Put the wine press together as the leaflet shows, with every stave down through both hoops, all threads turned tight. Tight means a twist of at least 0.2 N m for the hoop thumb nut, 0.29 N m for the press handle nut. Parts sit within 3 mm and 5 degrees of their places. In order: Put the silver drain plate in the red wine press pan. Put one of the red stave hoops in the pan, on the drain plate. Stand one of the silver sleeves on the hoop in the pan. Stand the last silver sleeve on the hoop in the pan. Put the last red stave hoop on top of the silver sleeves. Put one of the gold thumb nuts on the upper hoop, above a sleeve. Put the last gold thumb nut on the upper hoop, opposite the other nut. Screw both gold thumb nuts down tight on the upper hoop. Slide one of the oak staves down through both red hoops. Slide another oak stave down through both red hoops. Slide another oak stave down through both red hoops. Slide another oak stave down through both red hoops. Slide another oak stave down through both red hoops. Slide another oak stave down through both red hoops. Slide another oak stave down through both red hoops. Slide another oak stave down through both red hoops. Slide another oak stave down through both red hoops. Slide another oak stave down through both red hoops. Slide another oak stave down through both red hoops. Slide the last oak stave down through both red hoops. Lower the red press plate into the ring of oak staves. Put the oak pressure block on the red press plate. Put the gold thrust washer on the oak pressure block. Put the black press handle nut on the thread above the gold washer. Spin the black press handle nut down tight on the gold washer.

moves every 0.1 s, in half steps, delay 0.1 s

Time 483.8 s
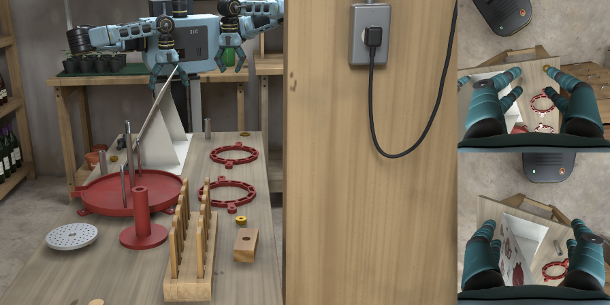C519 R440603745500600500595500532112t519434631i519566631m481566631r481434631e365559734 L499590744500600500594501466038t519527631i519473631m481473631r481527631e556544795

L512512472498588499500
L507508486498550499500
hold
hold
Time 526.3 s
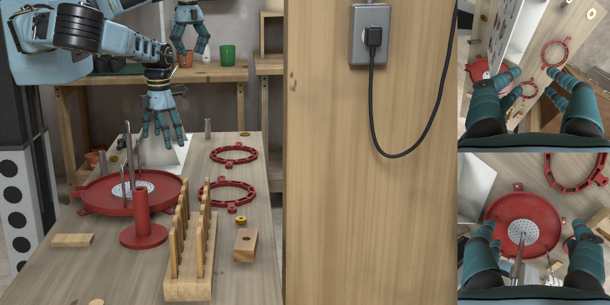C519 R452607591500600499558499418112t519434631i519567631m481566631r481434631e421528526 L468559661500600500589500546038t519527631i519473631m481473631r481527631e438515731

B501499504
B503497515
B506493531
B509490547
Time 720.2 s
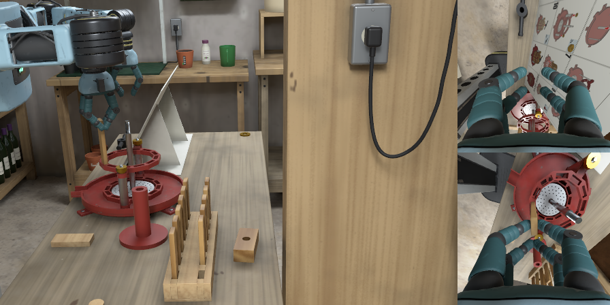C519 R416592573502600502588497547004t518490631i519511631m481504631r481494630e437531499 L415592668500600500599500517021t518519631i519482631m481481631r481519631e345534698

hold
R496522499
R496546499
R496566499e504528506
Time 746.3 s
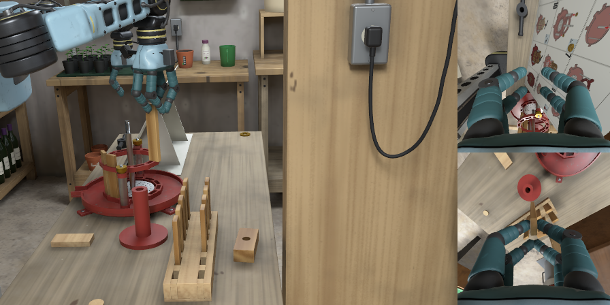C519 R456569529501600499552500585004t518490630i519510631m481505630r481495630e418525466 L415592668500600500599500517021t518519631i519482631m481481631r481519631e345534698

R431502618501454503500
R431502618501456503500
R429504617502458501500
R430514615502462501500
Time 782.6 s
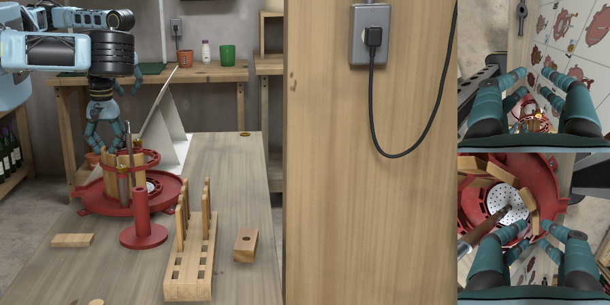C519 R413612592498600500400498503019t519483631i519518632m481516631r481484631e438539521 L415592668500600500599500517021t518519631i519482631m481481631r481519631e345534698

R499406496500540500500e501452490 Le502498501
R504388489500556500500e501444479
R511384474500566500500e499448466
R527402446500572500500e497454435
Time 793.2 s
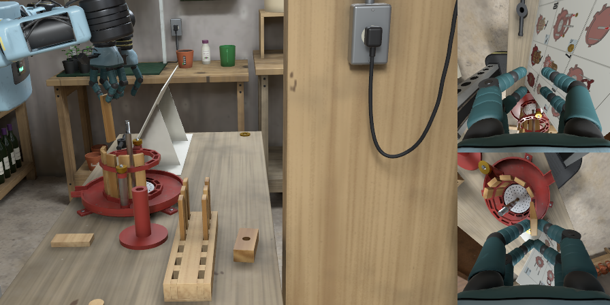C519 R417580600500600500415500553004t519490631i519510631m481505630r481495630e436522525 L415592668500600500599500517021t518519631i519482631m481481631r481519631e345534698

hold
R499500497
hold
R499502497
R498516495502498505500
R498530495506498508500
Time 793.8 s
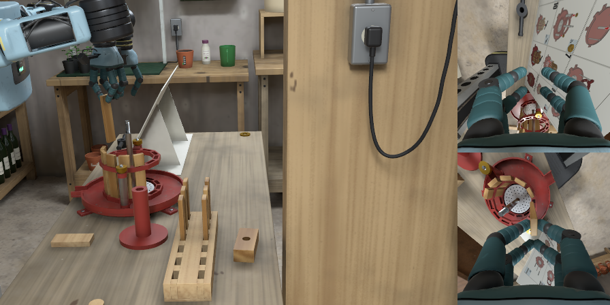C519 R417581600500600500415499552004t519490631i519510631m481505630r481495630e436523525 L415592668500600500599500517021t518519631i519482631m481481631r481519631e345534698

R499542496506498506500
R499542497505500504500
R499536497
R497528497
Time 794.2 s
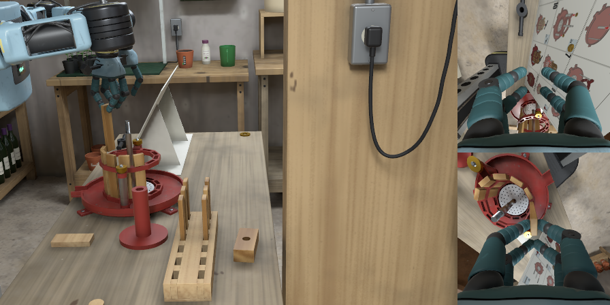C519 R417588599496600503415495552004t519490631i519510631m481505630r481495630e437528523 L415592668500600500599500517021t518519631i519482631m481481631r481519631e345534698

R497522497
R499520497
R499514497
hold
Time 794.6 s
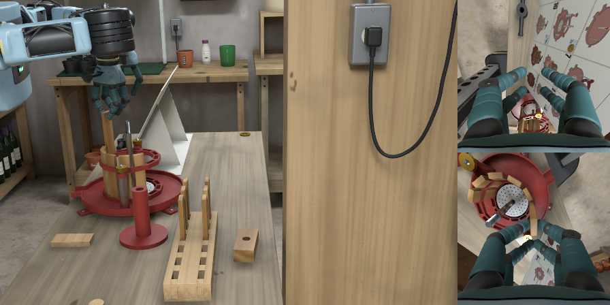C519 R417592599496600503415495552004t519490631i519510631m481505630r481495630e437530523 L415592668500600500599500517021t518519631i519482631m481481631r481519631e345534698

hold
hold
R498520499
R498544499
R498564499e500524506
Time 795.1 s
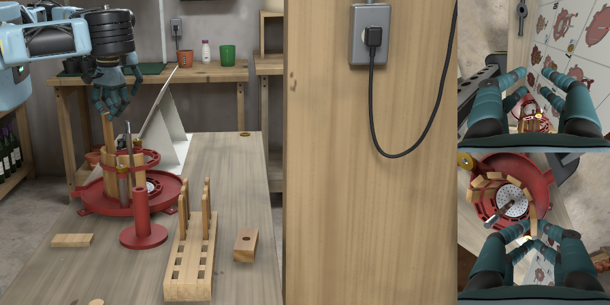C519 R417594600496600503415495552004t519490631i519510631m481505630r481495630e437532524 L415592668500600500599500517021t518519631i519482631m481481631r481519631e345534698

R499570497 Le502500501
R499564497t500513494i500476487
R497552497
R497534497
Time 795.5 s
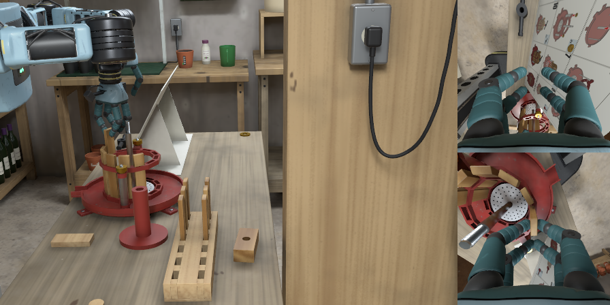C519 R417606600496600503415495552004t519490631i519510631m481505630r481495630e437536525 L415592668500600500599500517021t518519631i519482631m481481631r481519631e345534698

hold
hold
hold
R499506497
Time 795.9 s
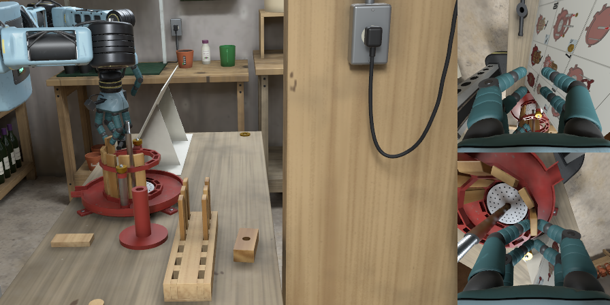C519 R417609600496600503415495552004t519490631i519510631m481505630r481495630e437537525 L415592668500600500599500517021t518519631i519482631m481481631r481519631e345534698

R499514497
R499520497
R499518497
R499516497
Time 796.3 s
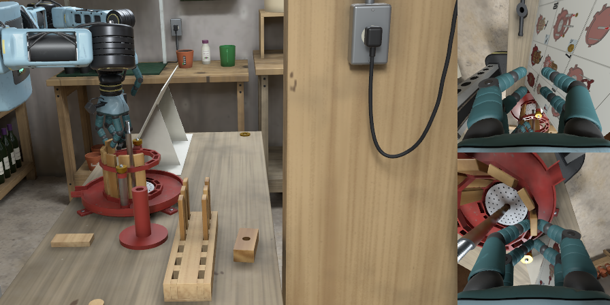C519 R417612600496600503415495552004t519490631i519510631m481505630r481495630e437538526 L415592668500600500599500517021t518519631i519482631m481481631r481519631e345534698

R499514497
R497510497
hold
hold
R499504497
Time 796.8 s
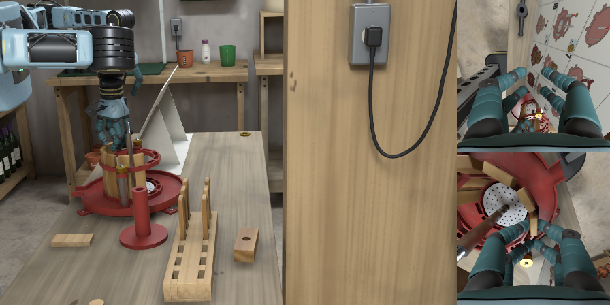C519 R417614600496600503415495552004t519490630i519510631m481505630r481495630e437539526 L415592668500600500599500517021t518519631i519482631m481481631r481519631e345534698

hold
Rt500510496i500482491m500487493r500513493
Rt500503499i500494498m500495498r500505498
Rt500499500i500501500m500501500r500499500
Rt500497500i500503500m500503500r500497500
Rt500495500i500505500m500505500r500495500
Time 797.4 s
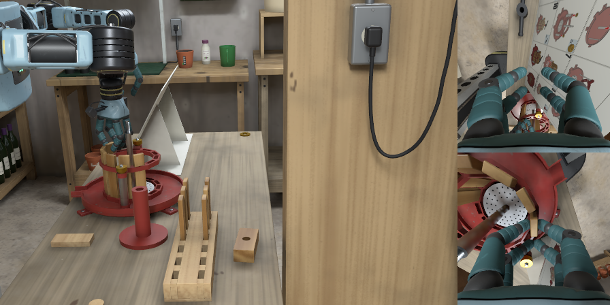C519 R417614600496600503415495552008t519488631i519512632m481507630r481493630e437539526 L415592668500600500599500517021t518519631i519482631m481481631r481519631e345534698

Rt500493500i500506499m500508500r500492500
Rt500495501m500508501r500492501
Rt500498501i500503500
R499496497t500501500i500501500m500504501
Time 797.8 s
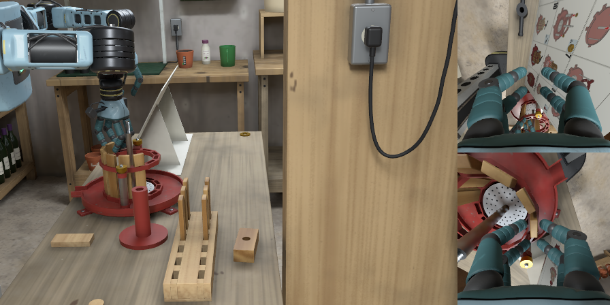C519 R417614600496600503415495552019t519482631i519517631m481515631r481485631e437539526 L415592668500600500599500517021t518519631i519482631m481481631r481519631e345534698

R499480496r500498500
R499456496500502500500t500500499m500502500r500498500
R499428496500516500500t500499500m500502500r500498500
R499404496500534500500
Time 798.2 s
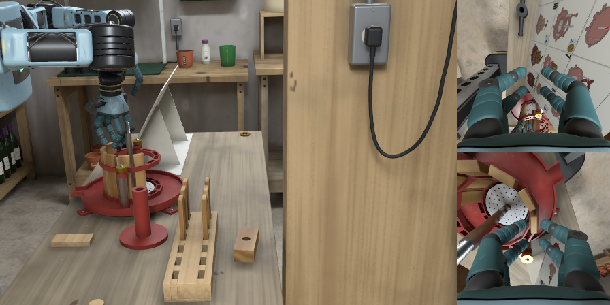C519 R417608599496600504416495554019t519483631i519518631m481517631r481483631e437536525 L415592668500600500599500517021t518519631i519482631m481481631r481519631e345534698

R504388489498548499500
R513384475498556499500
R533402448498560499500
R551428422498562499500e499458413
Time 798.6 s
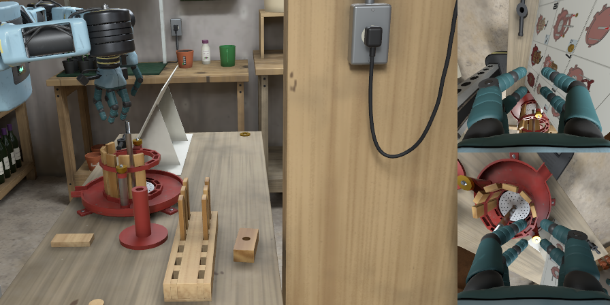C519 R420588596498600504437496578020t519482631i519518631m481518631r481482631e438528518 L415592668500600500599500517021t518519631i519482631m481481631r481519631e345534698

R564462402497566501500
R570486393497570501500
R570504391497574501500
R573510390498576499500
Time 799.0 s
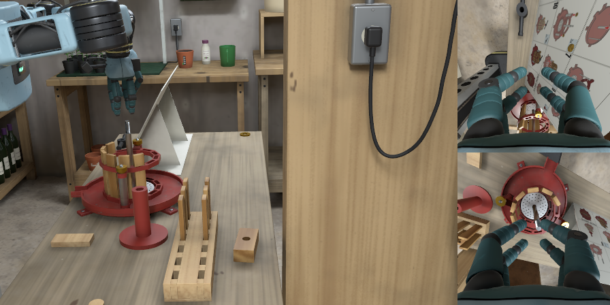C519 R432584578500600504475496597020t519482631i519518631m481518631r481482631e436525499 L415592668500600500599500517021t518519631i519482631m481481631r481519631e345534698

R573512390497578501500
R573512388497580501500e464504409
R573514388496582501500
R573514388496582501500
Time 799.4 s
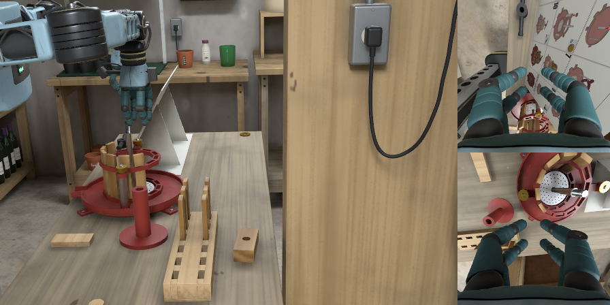C519 R445586559501600504523496597020t519482631i519518631m481518631r481482631e430526482 L415592668500600500599500517021t518519631i519482631m481481631r481519631e345534698

R573512388496582501500
R573512390497582501500
R573512390498580499500
R573512390498576499500e465506456
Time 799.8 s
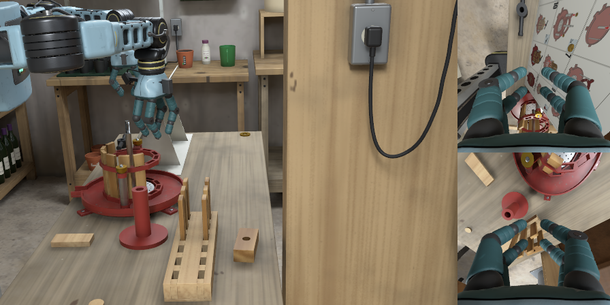C519 R458588540501600502567498574020t519482631i519518631m481518631r481482631e423529470 L415592668500600500599500517021t518519631i519482631m481481631r481519631e345534698

R573512388498572499500
R573514388497570501500
R573516390497568501500
R570524393497564501500
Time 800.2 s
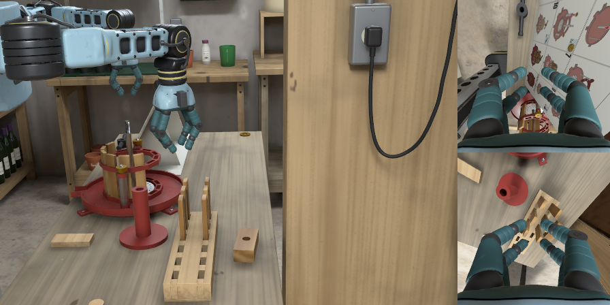C519 R471591520500600501592499539020t519482631i519518631m481518631r481482631e418530465 L415592668500600500599500517021t518519631i519482631m481481631r481519631e345534698

R564546402498562499500
R555568416498558499500
R535584442498546499500e507520509
R517584470499532497500
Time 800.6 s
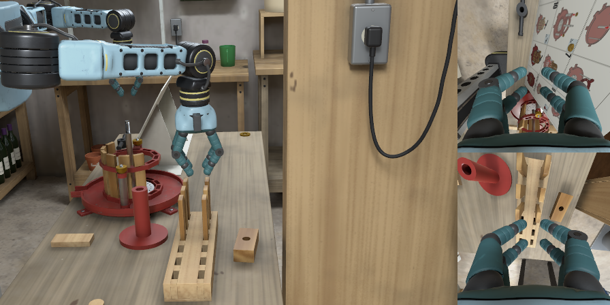C519 R482601505499600501600501505020t519482631i519518631m481518631r481482631e418534465 L415592668500600500599500517021t518519631i519482631m481481631r481519631e345534698

R504558489499516497500
R499530497
hold
hold
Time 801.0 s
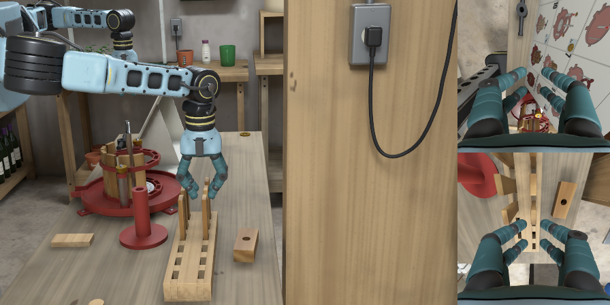C519 R482609504500600500600500498020t519482631i519518631m481518631r481482631e418536465 L415592668500600500599500517021t518519631i519482631m481481631r481519631e345534698

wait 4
R497498501
hold
hold
hold
R499516502
R499534502
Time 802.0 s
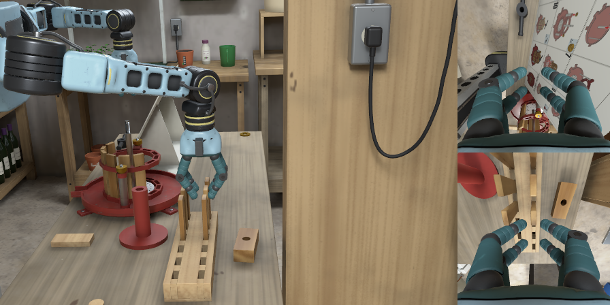C519 R482609504500600500600500498020t519482631i519518631m481518631r481482631e419536465 L415592668500600500599500517021t518519631i519482631m481481631r481519631e345534698

R497544501
R498540499
R498526499
hold
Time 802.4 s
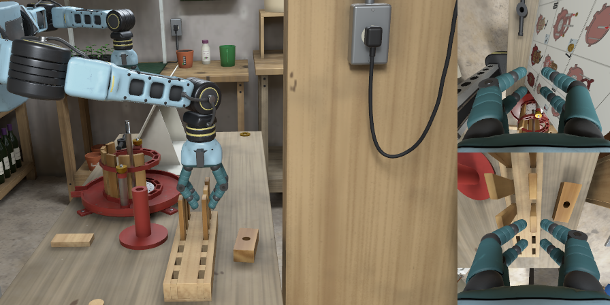C519 R483616504500600500600500498020t519482631i519518631m481518631r481482631e420538467 L415592668500600500599500517021t518519631i519482631m481481631r481519631e345534698

hold
Rt500505500i500495500m500495500r500505500
hold
Rt500505500i500495500m500495500
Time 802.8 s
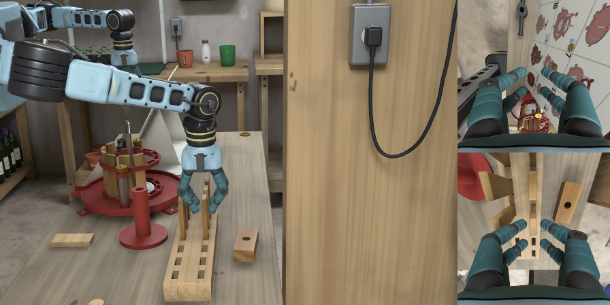C519 R483617504500600500600500498016t519484631i519516631m481516631r481484631e420539467 L415592668500600500599500517021t518519631i519482631m481481631r481519631e345534698

Rt500505500i500495500m500495500r500505500
Rt500505500i500495500m500495500r500505500
Rt500505500i500494500m500495500r500505500
Rt500500499i500500499m500495500r500505500
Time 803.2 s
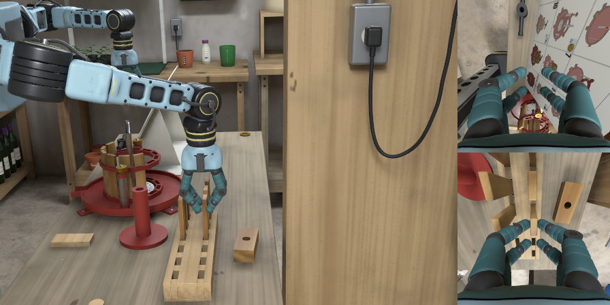C519 R483617504500600500600500498007t519489632i519512632m481511631r481489631e420539467 L415592668500600500599500517021t518519631i519482631m481481631r481519631e345534698

Rt500499499m500495500r500505500
R498500499500502500500t500502499i500497499m500497500r500503500
Rt500508497i500488496m500493496r500507496
Rt500513495i500481492m500486492r500514492
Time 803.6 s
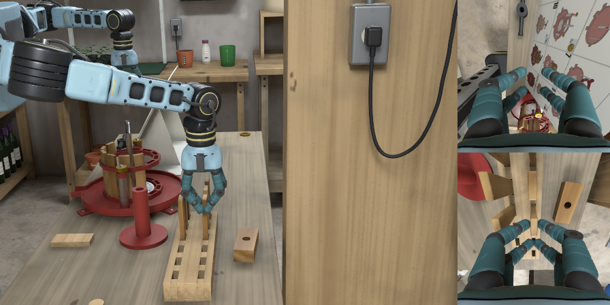C519 R483617504500600500600500497008t519489631i519512631m481507632r481493631e420539467 L415592668500600500599500517021t518519631i519482631m481481631r481519631e345534698

Rt500516493i500476488m500481488r500519489
hold
Rm500482490r500517490
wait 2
R498482499
R498460499500498500500
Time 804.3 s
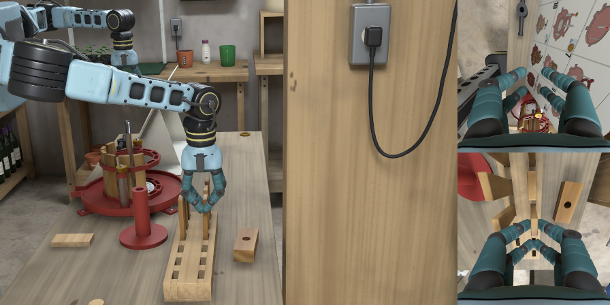C519 R483616504500600500600500497004t519491631i519511631m481505630r481495630e420538466 L415592668500600500599500517021t518519631i519482631m481481631r481519631e345534698

R498430499500494500500
R498408499500488500500
R501388498500478500500e495462496
R502374501500468500500
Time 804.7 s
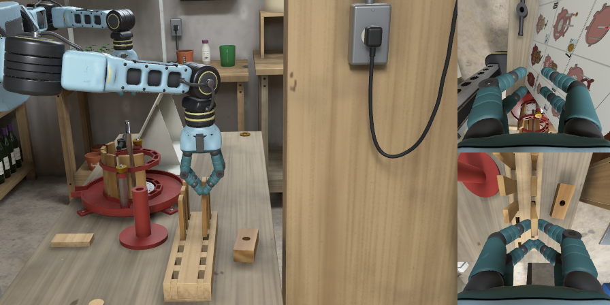C519 R483602504501600500600499504004t519491631i519511631m481505630r481495630e418534465 L415592668500600500599500517021t518519631i519482631m481481631r481519631e345535698

R502368505500460500500
R500368513499456502500
R496378537499454502500
R488394564499454502500
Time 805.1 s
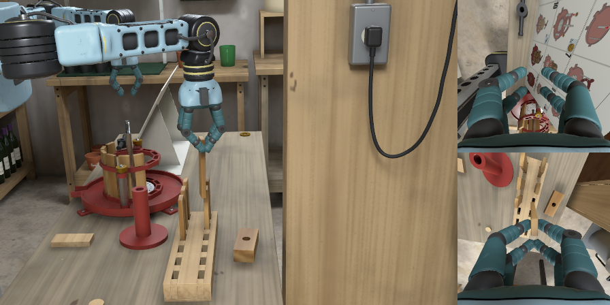C519 R483579507501600501596499529004t519491631i519511631m481505630r481495630e418527465 L415592668500600500599500517021t518519631i519482631m481481631r481519631e345535698

R480422593499452502500e528464540
R473446612500450500500
R469468623500448500500
R468480627500446500500
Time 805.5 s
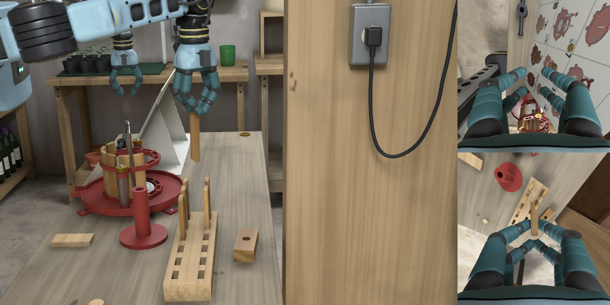C519 R480567525501600500582499557004t519491631i519511631m481505630r481495630e423522473 L415592668500600500599500517021t518519631i519482631m481481631r481519631e345534698

R467484628500444500500
R466486628500444500500e539486575
R462486626502444501500e534482578
R454486624502444501500e528480578
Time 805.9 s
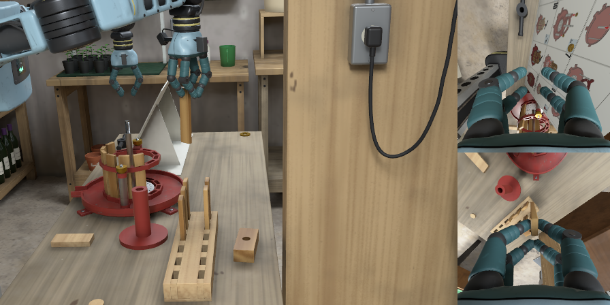C519 R474565548500600499558500581004t519491631i519511631m481505630r481495630e430519486 L415592668500600500599500517021t518519631i519482631m481481631r481519631e345534698

R444484618502444501500
R433484612502444501500
R421484604502444501500
R411486596502446501500
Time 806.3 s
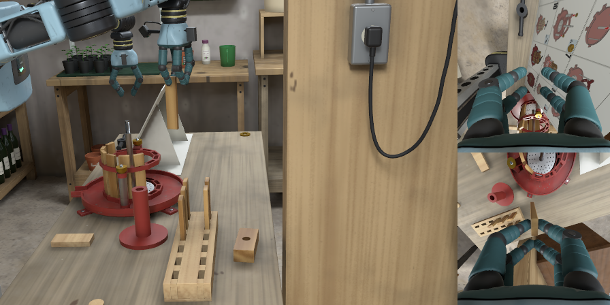C519 R463562569500600500527500596004t519491631i519511631m481505630r481495630e434517499 L415592668500600500599500517021t518519631i519482631m481481631r481519631e345534698

R405486589503448499500
R402486586503450499500e505488565
R400486586502450501500e501484570
R399490583500452500500e497484575
